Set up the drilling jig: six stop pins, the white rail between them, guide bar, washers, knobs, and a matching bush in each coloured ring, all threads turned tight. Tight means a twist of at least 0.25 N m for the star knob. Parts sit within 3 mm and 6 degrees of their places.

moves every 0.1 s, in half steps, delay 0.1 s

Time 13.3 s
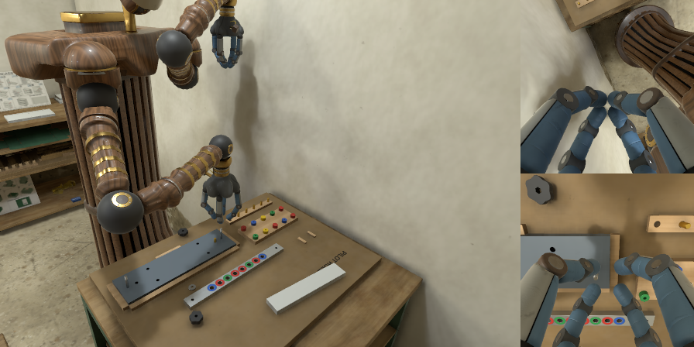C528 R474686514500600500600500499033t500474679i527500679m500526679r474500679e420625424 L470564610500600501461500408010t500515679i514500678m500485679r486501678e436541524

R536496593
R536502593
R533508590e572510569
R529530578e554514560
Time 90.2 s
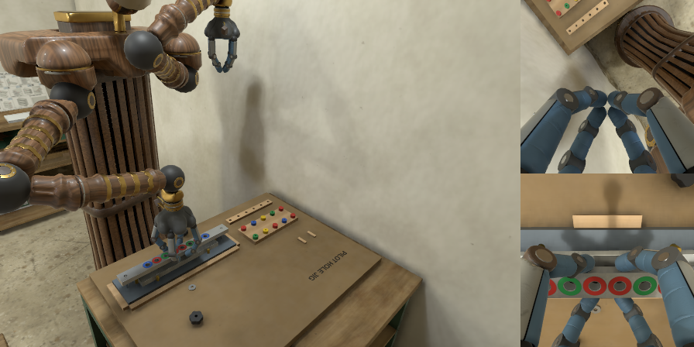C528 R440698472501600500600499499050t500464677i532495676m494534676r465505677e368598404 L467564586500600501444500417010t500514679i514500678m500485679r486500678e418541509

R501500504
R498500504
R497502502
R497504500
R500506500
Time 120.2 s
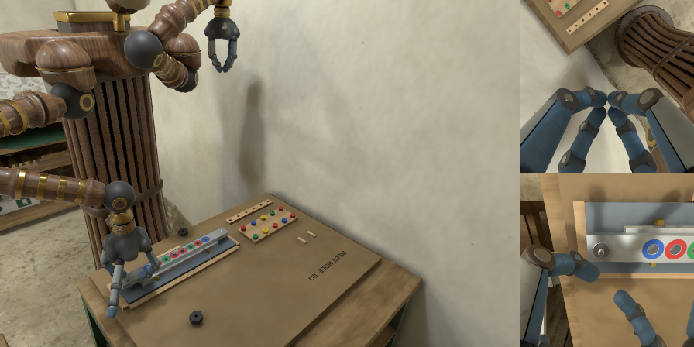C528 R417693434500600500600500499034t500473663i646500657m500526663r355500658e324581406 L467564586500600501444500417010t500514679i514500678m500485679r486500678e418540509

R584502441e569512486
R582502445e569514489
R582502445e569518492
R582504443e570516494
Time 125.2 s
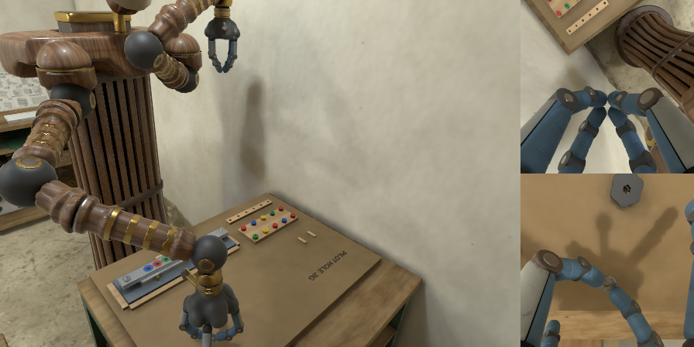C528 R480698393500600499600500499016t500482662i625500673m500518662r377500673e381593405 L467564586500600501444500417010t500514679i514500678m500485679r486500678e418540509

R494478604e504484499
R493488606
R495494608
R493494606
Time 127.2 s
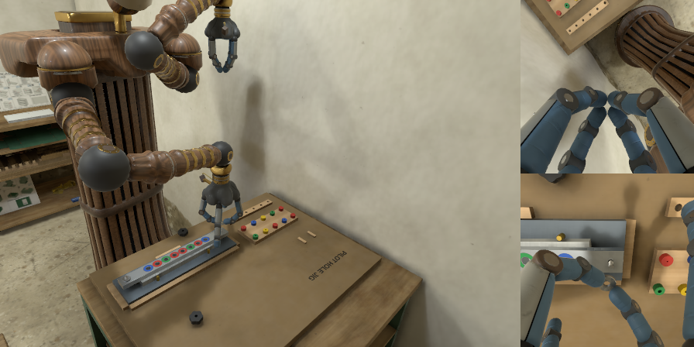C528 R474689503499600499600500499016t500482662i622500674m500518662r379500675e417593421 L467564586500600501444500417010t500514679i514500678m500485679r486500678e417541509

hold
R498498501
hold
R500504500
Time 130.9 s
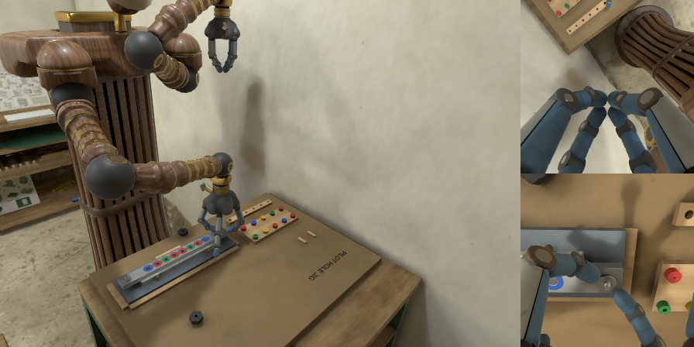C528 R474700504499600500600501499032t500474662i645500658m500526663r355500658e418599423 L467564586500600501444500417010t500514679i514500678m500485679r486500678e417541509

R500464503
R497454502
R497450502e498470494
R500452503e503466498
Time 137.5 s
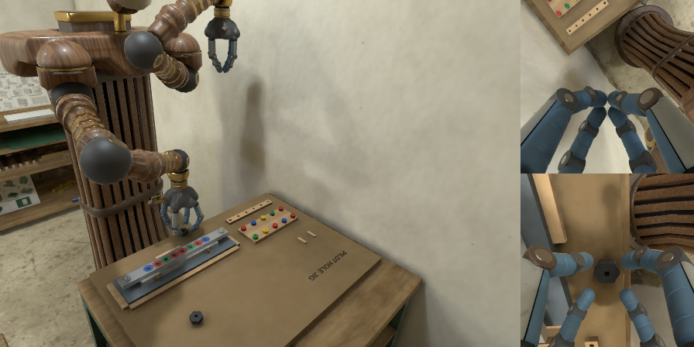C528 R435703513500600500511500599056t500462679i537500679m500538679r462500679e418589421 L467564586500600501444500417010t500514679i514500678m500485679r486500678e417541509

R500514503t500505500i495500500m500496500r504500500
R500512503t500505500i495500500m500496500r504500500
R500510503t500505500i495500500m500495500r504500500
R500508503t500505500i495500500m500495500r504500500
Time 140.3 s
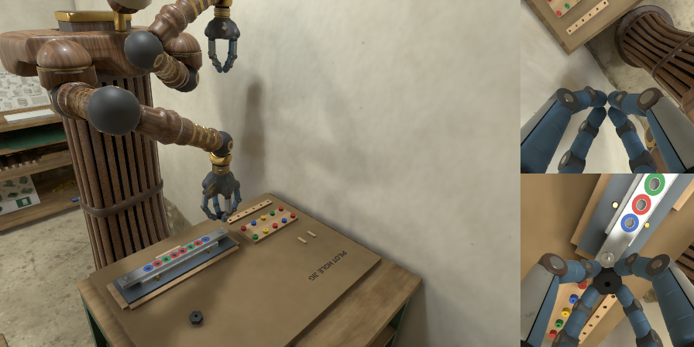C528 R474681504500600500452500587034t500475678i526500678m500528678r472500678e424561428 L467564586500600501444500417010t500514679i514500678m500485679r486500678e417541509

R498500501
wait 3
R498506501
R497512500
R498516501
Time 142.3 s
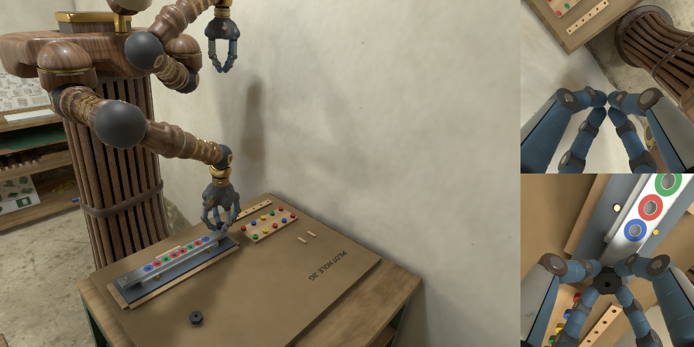C528 R474692504500600500452500588034t500475678i525501678m500528678r472500678e426569428 L467564586500600501444500417010t500514679i514500678m500485679r486500678e417541509

R498504501
R500502503500502500500
R500502503500512500500
R500502503500544500500
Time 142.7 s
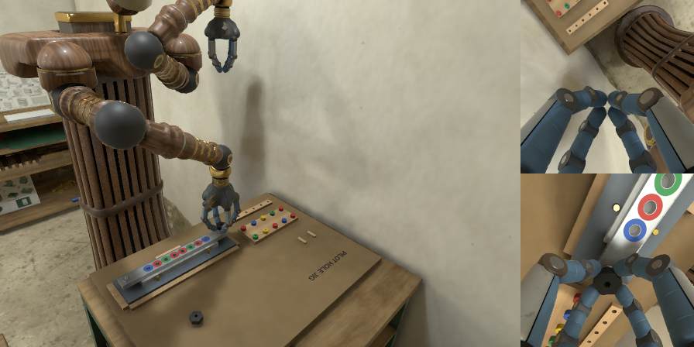C528 R474692504500600500455500589033t500475678i525501678m500528678r472500678e426569428 L467564586500600501444500417010t500514679i514500678m500485679r486500678e417541509

R498502501500576500500e496516495
R500502500500590500500
R501502502499594498500e495520494
R501502502499594498500
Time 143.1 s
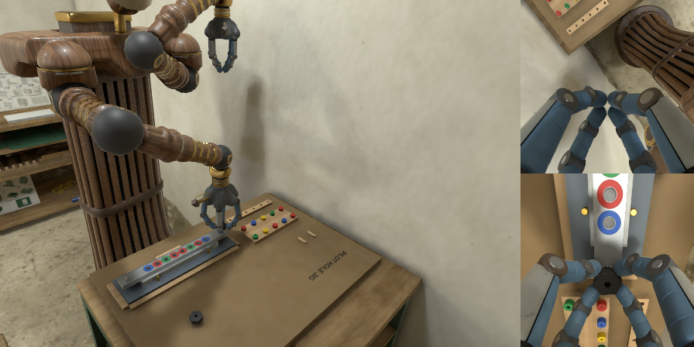C528 R474693504500600500508500600033t500475678i526501678m500529678r473501678e425572427 L467564586500600501444500417010t500514679i514500678m500485679r486500678e417541509

R501502502500594500500e496520495
R502502499500594500500
R502502499500594500500e495522496
R502502499500594500500
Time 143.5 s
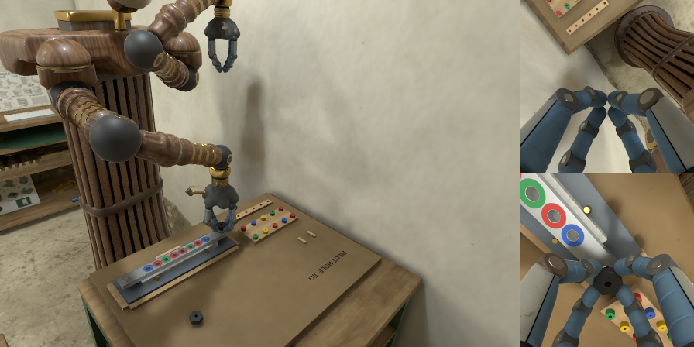C528 R473693504500600500572500570033t500475678i526500678m501528678r473501677e424576425 L467564586500600501444500417010t500514679i514500678m500485679r486500678e417540509

R502502499499594498500
R502502499497594500500e495526494
R502502499500594500500e496518498
R500502497500594500500i482504491m497482491r514499493
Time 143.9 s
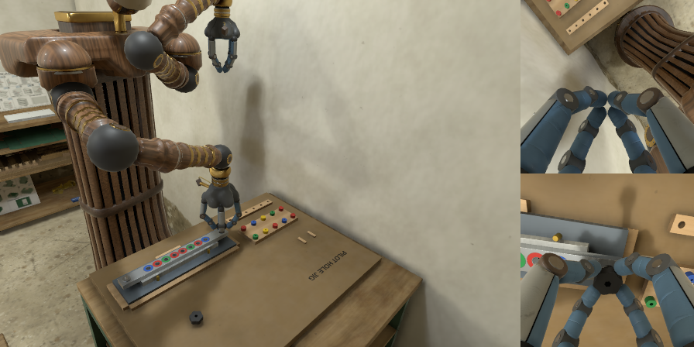C528 R474693504500600500600500496033t500475678i526500678m501528678r473501677e422582424 L467564586500600501444500417010t500514679i514500678m500485679r486500678e417541509

R500502497499594498500
R500502497497594500500e490530493
R500502497498594501500e491526494
R499502496500594500500e489528495
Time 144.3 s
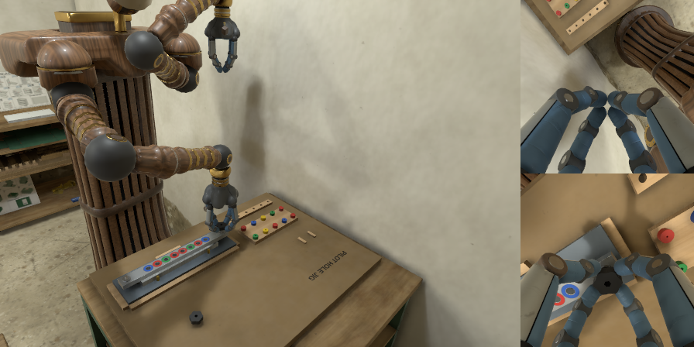C528 R474693504500600500578500438033t500475678i526500678m501528678r473500677e420587423 L467564586500600501444500417010t500514679i514500678m500485679r486500678e417541509

R499502496499594498500
R499502496497594500500e489532495
R499502496498594501500e490530497
R498502497498588501500m496483492r514499493e490528497
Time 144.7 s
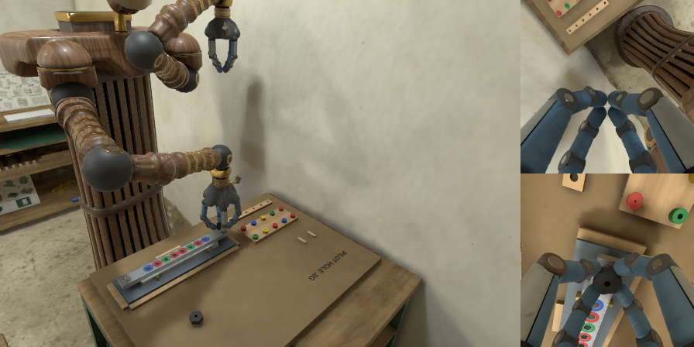C528 R474693504500600500509500400033t500474678i526500678m501527678r473500677e417595422 L467564586500600501444500417010t500514679i514500678m500485679r486500678e417541509

R498502497499554498500
R498502497497518500500
R496502498498504501500
hold
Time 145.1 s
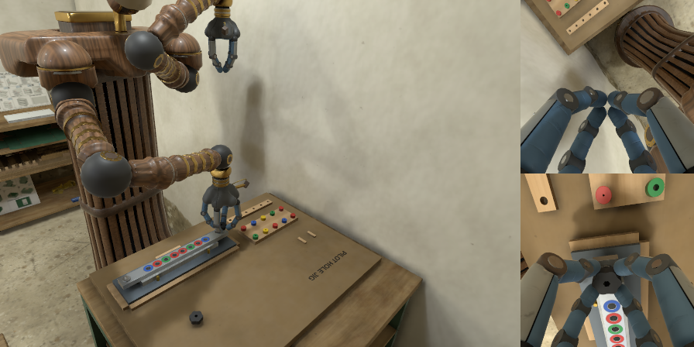C528 R474693504500600500485500401033t500474678i526500678m500527678r473499678e416597421 L467564586500600501444500417010t500514679i514500678m500485679r486500678e417541509

Rt500509496i487503494m498488494r511500495
R496502498498498501500t500503498i495501498m499496498r504500498
R496502498498494501500t500499500i501500500m500501500r499500500
R496502498498492501500t500499500i501500500m500501500r499500500
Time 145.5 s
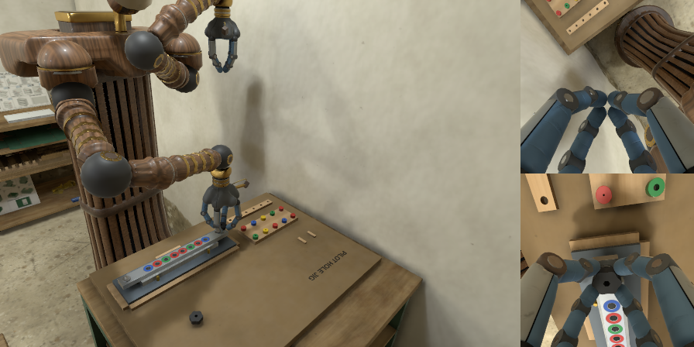C528 R474693504500600500486500401035t500473679i526499678m500528678r472499678e416597421 L467564586500600501444500417010t500514679i514500678m500485679r486500678e417541509

R496502498500494500500t500499500i502501500m500502500r498501500
R497502500499494498500t500499500i502501500m500503500r498501500
R498502501497486500500t500494499i506501499m500506500r494501500
R498500501498454501500t500488499i512500500m500512501r488501501e510480503
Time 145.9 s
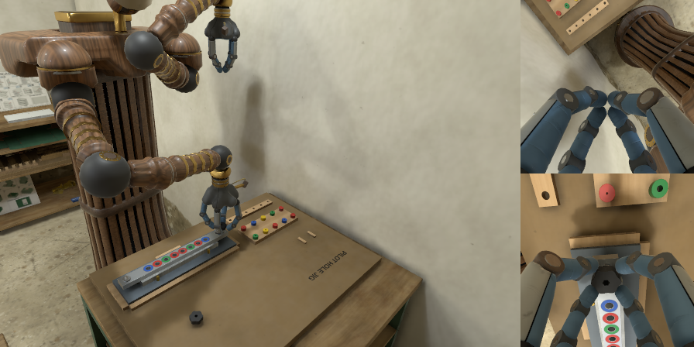C528 R474693504500600500494500400043t500469679i530500678m500531678r469499678e416597421 L467564586500600501444500417010t500514679i514500678m500485679r486500678e417541509

R498498501500422500500t500481499i516500500m500516501r483501501
R500498503500408500500t500487500i513500501r488501501e508470501
R500498503500406500500t500495500m500507500
R500498503500406500500r498500500e512468506
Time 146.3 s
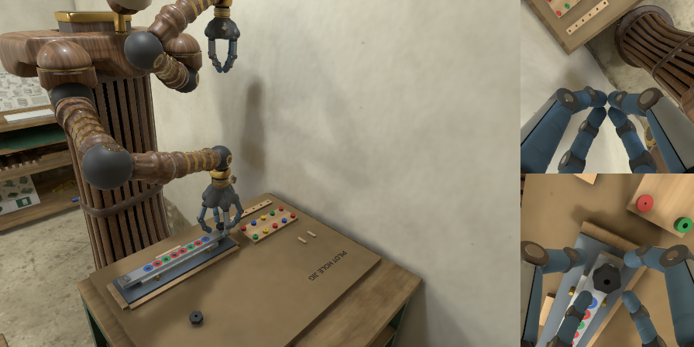C528 R474693503500600500550500413073t500452678i544500679m500545679r454500679e418592422 L467564586500600501444500417010t500514679i514500678m500485679r486500678e417541509

R500498503498406501500
R501498504498406501500i501500500e513476508
R500498503500406500500e508472504
R500498503500406500500
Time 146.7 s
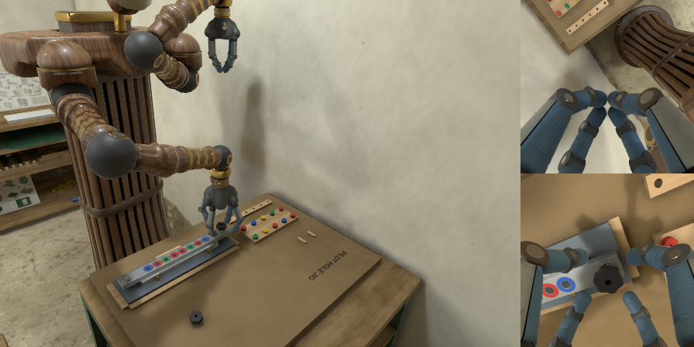C528 R474693504500600500598500478074t500453678i546500679m500546679r453500679e421583423 L467564586500600501444500417010t500514679i514500678m500485679r486500678e417541509

R500498503500406500500e508480504
R500498503500406500500
R500498503498406501500e511476509
R500500503498406501500
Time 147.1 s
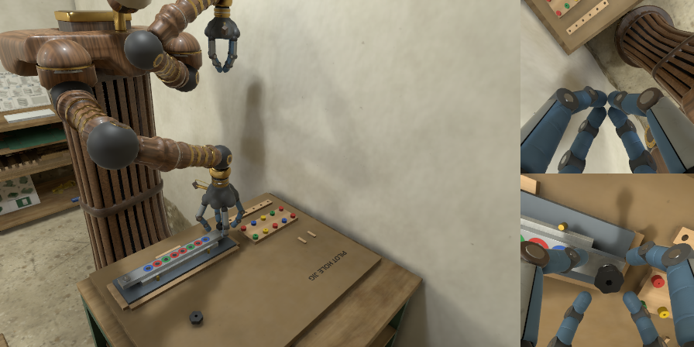C528 R474693504501600500591499541074t500453678i547500679m500546679r453500679e422580424 L467564586500600501444500417010t500514679i514500678m500485679r486500678e417540509

R500498503500406500500e509478509
R500496503500406500500
R498498501498406501500
R498500501498406501500e508484507
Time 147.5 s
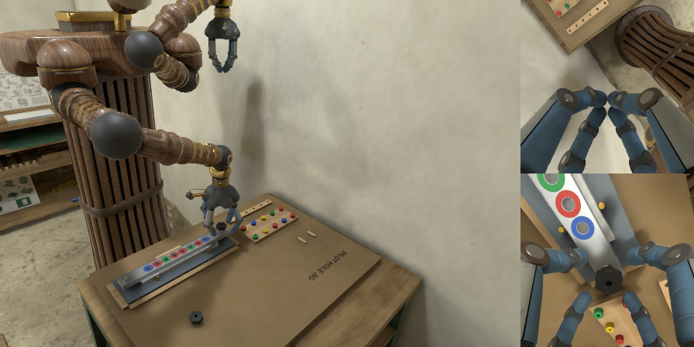C528 R474693503500600500531500595074t500453678i547500679m500546679r453500679e425574426 L467564586500600501444500417010t500514679i514500678m500485679r486500678e417541509

R500498503500426500500
R500498503500464500500
R500498503
R500498503500500500500
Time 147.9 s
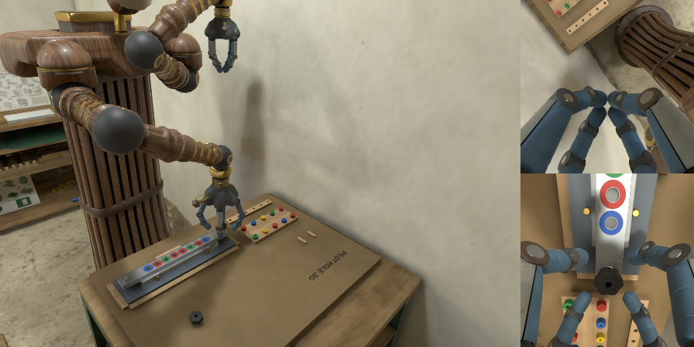C528 R474693504500600500497500600074t500453678i547500679m500546679r453500679e425572427 L467564586500600501444500417010t500514679i514500678m500485679r486500678e417541509

hold
hold
R503498490
R508496477
R518496470e490490493
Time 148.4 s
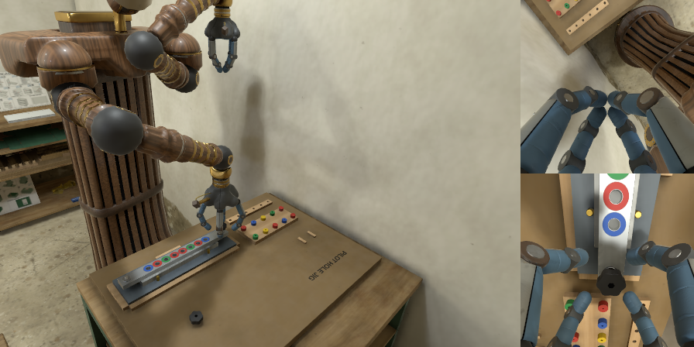C528 R474693502500600500497500600074t500453678i547500679m500546679r453500679e425572427 L467564586500600501444500417010t500514679i514500678m500485679r486500678e417541509

R524498468e490494493
R520498470e489500491
R514498468
R501500467m500492499
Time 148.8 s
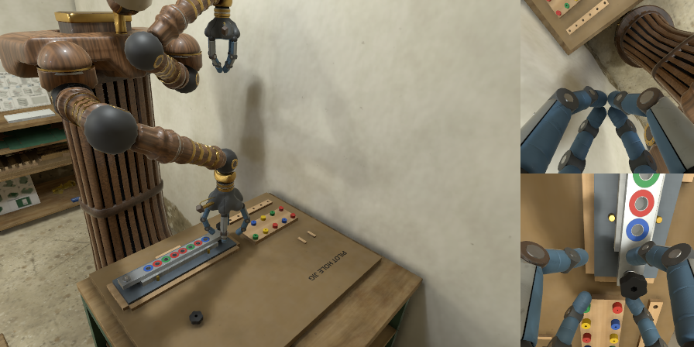C528 R479692495500600500497500600081t500453678i547500679m499554680r453500679e422571425 L467564586500600501444500417010t500514679i514500678m500485679r486500678e417541509

R486500468m502490498
R474500474m505488498
R464500484m506488498
R460500499m511492499e487492492
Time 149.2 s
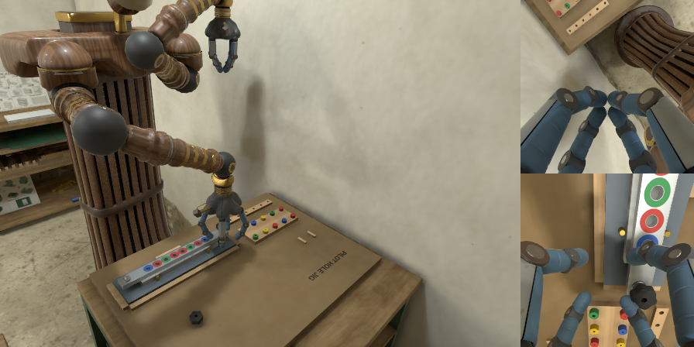C528 R477692489500600500498500600074t500453678i547500679m491547679r453500679e417570421 L467565586500600501444500417010t500514679i514500678m500485679r486500678e417541509

R461502514m513497500
R468502528m513505502
R480504537m510511504
R495504541m505516505
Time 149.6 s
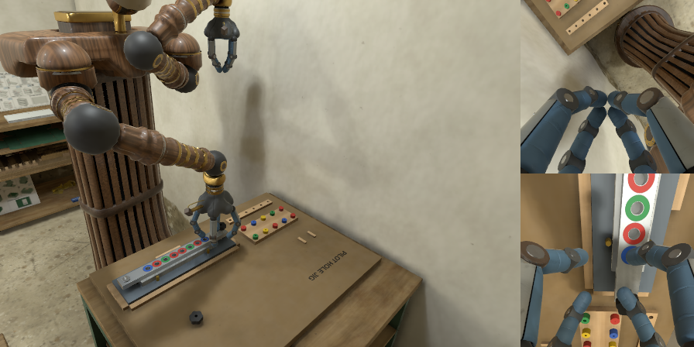C528 R470692492500600501498499600059t500453678i547500679m506532674r453500679e415569420 L467564586500600501444500417010t500514679i514500678m500485679r486500678e417541509

R508504539m502519505
R522502531m495519505
R531500522m492515503
R533500508m489509502e522502516
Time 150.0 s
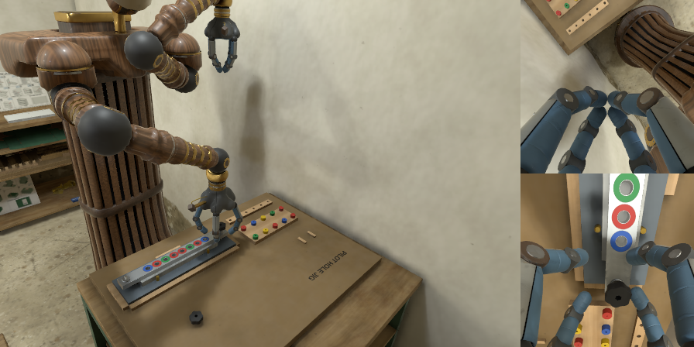C528 R473692497500600500497500600077t500453678i547500679m511550679r453500679e420571423 L467564586500600501444500417010t500514679i514500678m500485679r486500678e417541509

R532500494m490502501
R523498483m495497500
R514498475m497494499
R502498472m499492498
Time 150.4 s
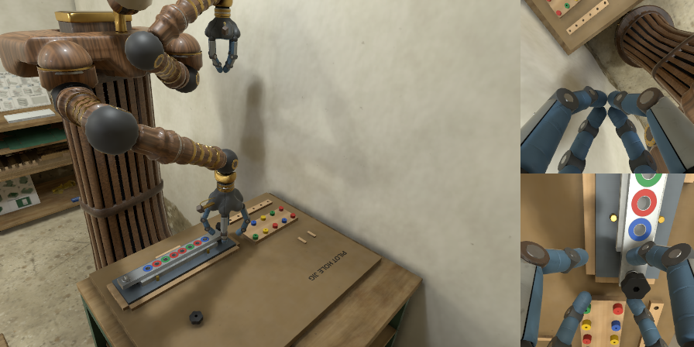C528 R479693495500600500497500600082t500453678i547500679m500555681r453500679e422571425 L467564586500600501444500417010t500514679i514500678m500485679r486500678e417541509

R489498471m500491498
R477500475m503489498
R468500484m505488498e477492485
R463500497m509491498e487490492
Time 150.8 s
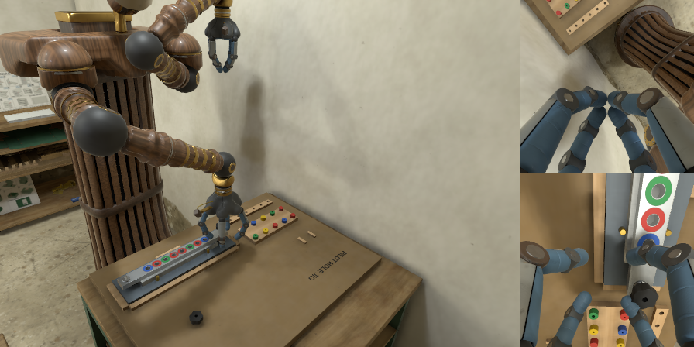C528 R477692489500600500498500600077t500453678i547500679m490550679r453500679e418571421 L467565586500600501444500417010t500514679i514500678m500485679r486500678e417541509

R458500511m514493499
R463502524m515502501
R473506534m513509503
R491506541m508515505
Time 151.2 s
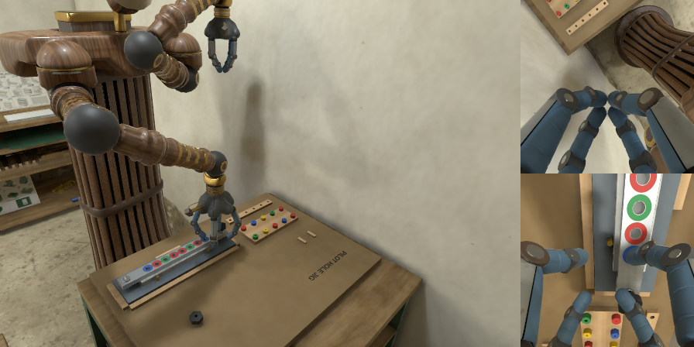C528 R470692491500600501498499600058t500453678i547500679m503531673r453500679e415569420 L467564586500600501444500417010t500514679i514500678m500485679r486500678e417541509

R505504541m503519506
R520504535m501521506
R528502529m497517505e530508520
R519500540m494511503e533506525
